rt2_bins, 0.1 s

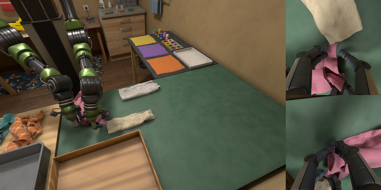R 603 128 24, -8 0 -100, -100 2 8, 0, tips 0 -6 145, 12 0 146, -12 5 148. L 637 246 23, -18 13 -98, 77 -59 -22, 27, tips 0 23 146, 12 -21 147, -12 -21 147. Base. Camera 1090 342 600, -68 21 -70, 33 94 -4

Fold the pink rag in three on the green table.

0 128 128 128 128 128 128 255 128 128 128 128 128 128 128 128 128 128 128 127 126 126 129 196 128 128 128 128 128 128 128 128 128 128 128 128
